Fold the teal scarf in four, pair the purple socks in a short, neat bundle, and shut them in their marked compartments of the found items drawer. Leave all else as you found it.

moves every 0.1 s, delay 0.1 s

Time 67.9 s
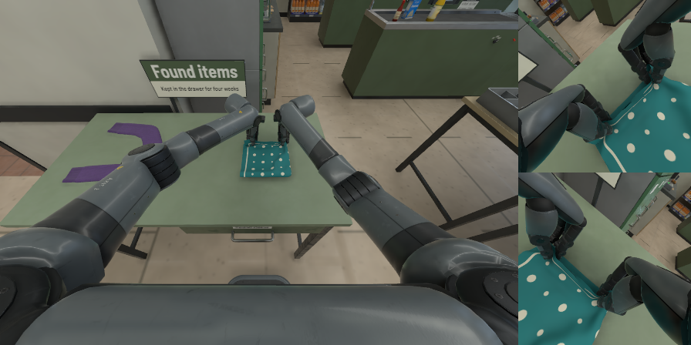C554 R524641397493596475486524596000t515538624i524550625m506550625r487551622e557591300 L492642397505596474475476406000t516462624i524449625m506449625r487449622e439576308 E500554

Rt501469500i503534500m500531500r497530499 Lt501532499i503466499m500470500r497470499
R500500500i502523499r498517498 Lt500525499i502477497m500484498r498483498
Ri501510498m500512498r499509498 Lt500511499i501489498m500492497r499491498
hold
Rm500503500
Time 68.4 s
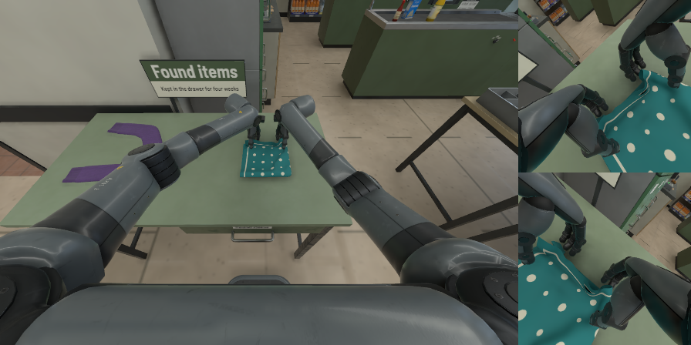C554 R524641397493596475486524596060t517508624i527585625m506584625r484585621e557591300 L492642397505596474475476406060t516492624i527415625m506417625r484415621e439576308 E500554

hold
L500499499
R500492499502500500500 L500492498502500500500
R500482497505501501500 L500482497505500499500
R500476492507501501500 L499476492507499498500
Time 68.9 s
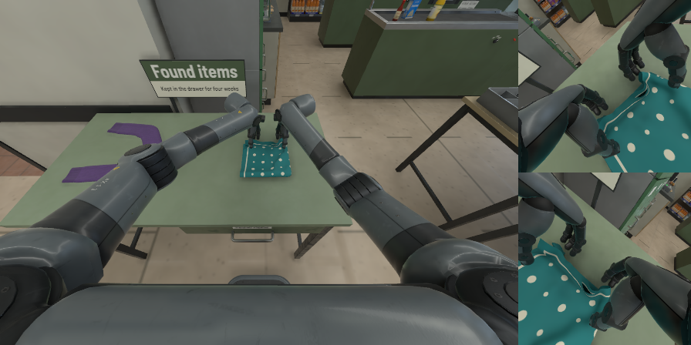C554 R524639397493597477486522597063t516507623i527586624m506586625r484587621e557592299 L492640396505597476475478406062t516493624i527414625m506414624r484413621e437576308 E500554

R499474486508501501500 L498475486508499498500
R498480474506500501500 L497481474506499499500
R497490460503499501500 L496489460503499499500e461507484
R497496450501499500500 L496496451501499499500
R497497446501499500500 L495498448
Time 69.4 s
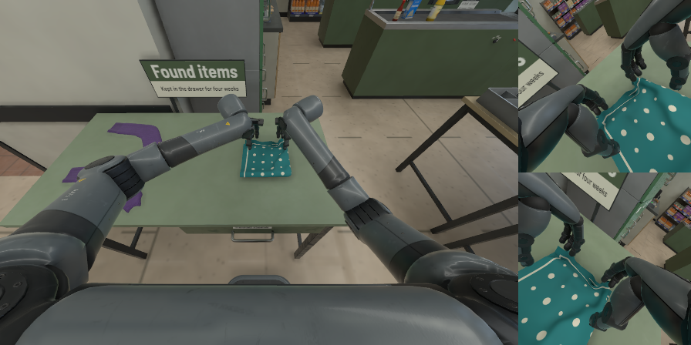C554 R524629383491599488486511598063t516507623i527586624m506586625r484587621e565603288 L490630383507599488477490403062t516493624i527414625m506414624r484413621e419579302 E500554

R497497446 L495498448500499500500
R497498448500499500500 L495498450500499500500
R497499457 L496499458500499500500
R497500468499499500500 L497500469e485502487
R498500483 L498501483499500500500e491499494
